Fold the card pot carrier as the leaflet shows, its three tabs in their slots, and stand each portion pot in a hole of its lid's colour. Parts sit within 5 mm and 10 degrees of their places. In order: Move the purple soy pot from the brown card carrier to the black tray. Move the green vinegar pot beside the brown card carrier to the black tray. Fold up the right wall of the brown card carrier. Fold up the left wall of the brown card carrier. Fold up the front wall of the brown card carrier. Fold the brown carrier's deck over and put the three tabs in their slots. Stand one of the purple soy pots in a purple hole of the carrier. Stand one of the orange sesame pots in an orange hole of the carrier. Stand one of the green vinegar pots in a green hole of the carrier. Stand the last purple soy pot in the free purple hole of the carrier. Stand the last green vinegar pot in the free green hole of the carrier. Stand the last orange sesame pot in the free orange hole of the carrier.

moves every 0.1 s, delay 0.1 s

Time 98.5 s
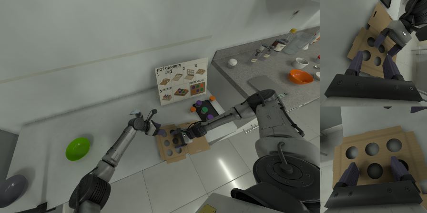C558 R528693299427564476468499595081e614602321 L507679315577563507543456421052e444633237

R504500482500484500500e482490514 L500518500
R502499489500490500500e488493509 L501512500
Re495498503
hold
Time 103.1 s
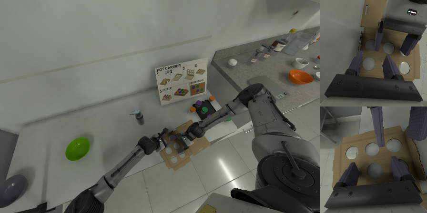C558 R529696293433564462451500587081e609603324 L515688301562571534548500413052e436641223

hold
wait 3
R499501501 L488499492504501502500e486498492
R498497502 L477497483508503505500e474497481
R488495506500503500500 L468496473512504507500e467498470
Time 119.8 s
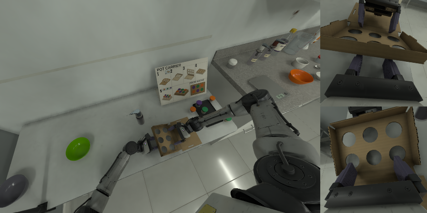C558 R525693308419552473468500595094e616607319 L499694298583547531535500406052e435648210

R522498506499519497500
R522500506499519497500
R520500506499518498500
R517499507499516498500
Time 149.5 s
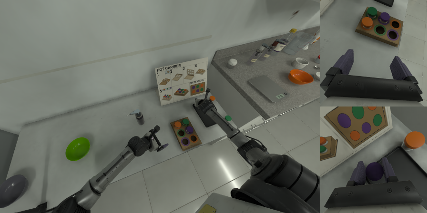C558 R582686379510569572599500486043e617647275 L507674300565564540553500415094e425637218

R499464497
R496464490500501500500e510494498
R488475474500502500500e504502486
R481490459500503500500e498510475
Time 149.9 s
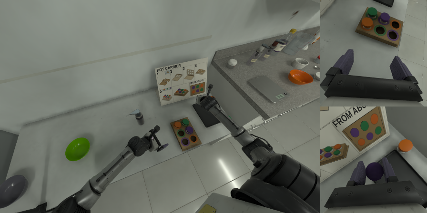C558 R580673374511569572599500485043e621645273 L507674300565564540553500415094e425637218

R477500451500503500500e495514468
R477502450500503500500e493515467
R477501451500503500500e491514468
R477501451500503500500e490513467
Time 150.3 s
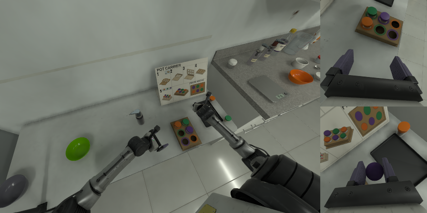C558 R571673354514569571598500481043e618651261 L507674300565564540553500415094e425637218

R477501450500503500500e488512467
R477501450500503500500e487511467
R477501451500503500500e486510467
R477501451500503500500e485508466
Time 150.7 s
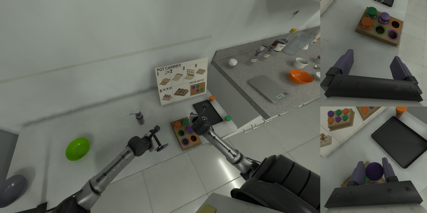C558 R562673334517568571597500477043e613655247 L507674300565564540553500415094e425637218

R477501451500503500500e484507465
R477501451500503500500e483505465
R477501451500503500500e483504465
R478502454499503500500e483502466
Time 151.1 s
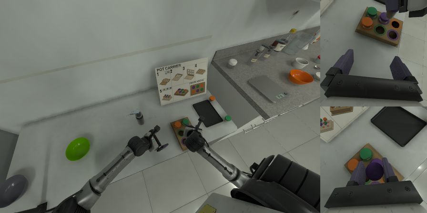C558 R552673314520568570596500472043e607657232 L507674300565564540553500415094e425637218

R484508466e488500473
R490514480500501500500e494499482
R497518492
R499520497
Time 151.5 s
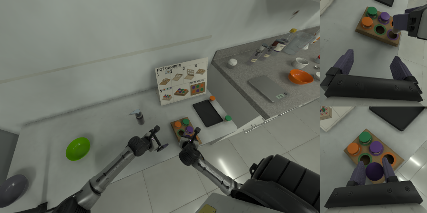C558 R548678303522568570596500470043e604657224 L507674300565564540553500415094e425637218

R500521500
R500522500
R500519500
R500514500500500500514
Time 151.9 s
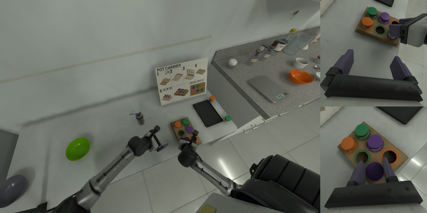C558 R548686303522568570596500470043e604657224 L507674300565564540553500415094e425637218

R500507500500500500506
R500503500
hold
hold
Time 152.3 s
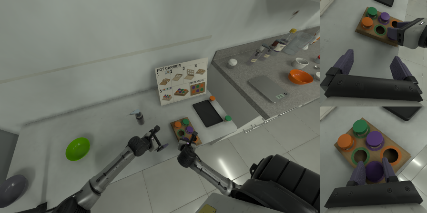C558 R548688303522568570596500470049e604657224 L507674300565564540553500415094e425637218

hold
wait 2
R500487500
R503476501500500500513
R515474507500501500500
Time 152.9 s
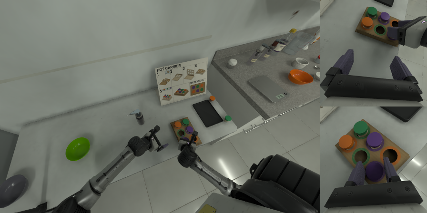C558 R548684303522568570596500471049e605657224 L507674300565564540553500415094e425637218

R529481514500502500500
R541489519500503500500
R547496522499504500500
R549500522499504500500
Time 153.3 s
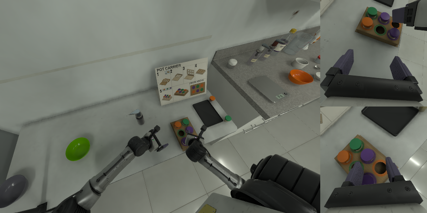C558 R563679310524569568594500467062e615652227 L507674300565564540553500415094e425637218

R549500522500504500500e529483505
R549500522500504500500e527482504
R550501522500504500500e526482505
R550501523500504500500e525481507
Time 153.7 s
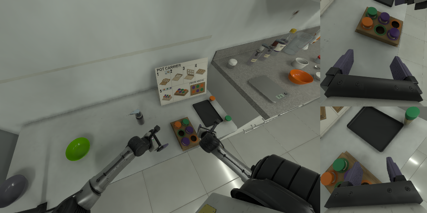C558 R583679320528569567592500462062e627645230 L507674300565564540553500415094e425637218

R549500523500504500500e523481507
R549499522500504500500e522481508
R549500522500504500500e520482508
R549501522500504500500e518483508
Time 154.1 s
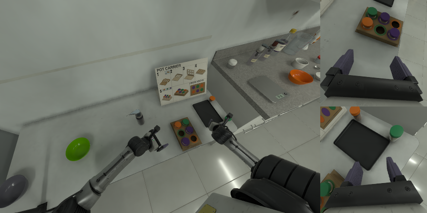C558 R603679329531570565590500457062e636637233 L507674300565564540553500415094e425637218

R549500522500504500500e516484509
R548500522500504500500e515485510
R546500521500504500500e513486511
R539500517500503500500e510488510
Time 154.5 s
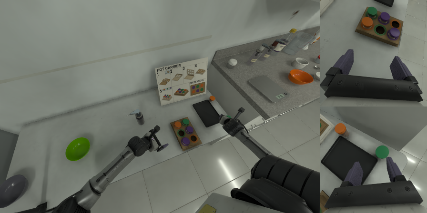C558 R623679338535570563587500451062e642631237 L507674300565564540553500415094e425637218

R529500513500502500500e507492508
R516500507
hold
hold
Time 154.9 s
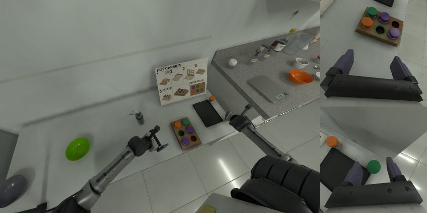C558 R631679342535570562587500450062e644628239 L507674300565564540553500415094e425637218

hold
hold
hold
R499509505
R499518509
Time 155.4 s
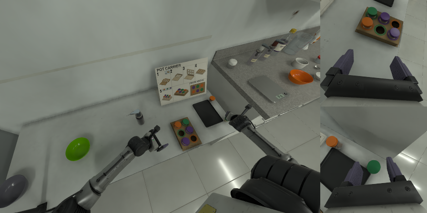C558 R631679342536570562587500450062e644629240 L507674300565564540553500415094e425637218

R500522510
R501521507500500500475
R502515503
R501508500
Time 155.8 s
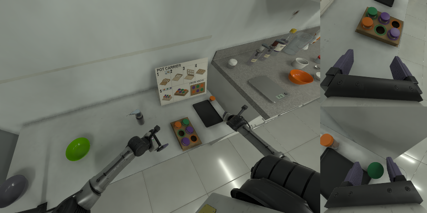C558 R631688345536570562587500450062e641633243 L507674300565564540553500415094e425637218

hold
R500501500
hold
hold
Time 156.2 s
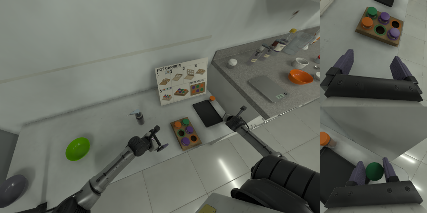C558 R631689345536570562587500450043e641633243 L507674300565564540553500415094e425637218

hold
hold
R500488500
R499474500e508490499
R498463500e511486499
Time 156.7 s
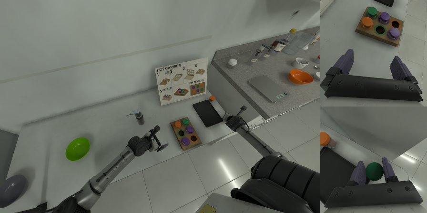C558 R631686345536570562587500450043e642631243 L507674300565564540553500415094e426637218

R493462499500498500500e511485499
R476473494500495500500e507491498
R459487488500491500500e500500497
R449497485500489500500e496506497
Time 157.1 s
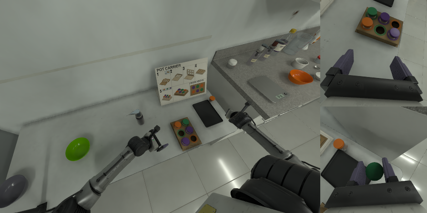C558 R625673343533570564589500454043e645627242 L507674300565564540553500415094e425637218

R447500484500488500500e494507499
R447500485500488500500e493509501
R447500485500488500500e492510503
R447501485500488500500e491511505
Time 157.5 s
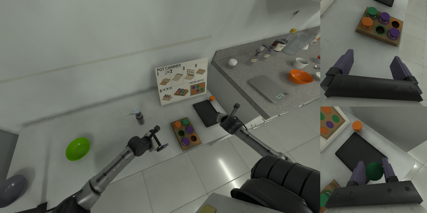C558 R603673337522570568595500469043e642631242 L507674300565564540553500415094e425637218

R447501485500488500500e489512506
R447500485500488500500e488514507
R447500484499487501500e486515508
R447501484499487501500
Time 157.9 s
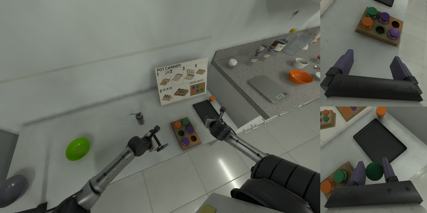C558 R581673331511570571599500486043e637637244 L507674300565564540553500415094e426637218

R447501484500488500500
R447500484500488500500
R447500484500488501500e477520509
R448500485500488500500e474521508
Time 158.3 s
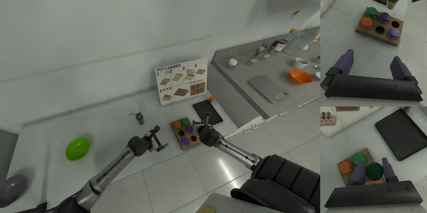C558 R560673324498570572600500503043e629644249 L507674300565564540553500415094e425637218

R450502485500489500500e473520508
R462507489500491500500e480514505
R478514493499495501500
R492518497
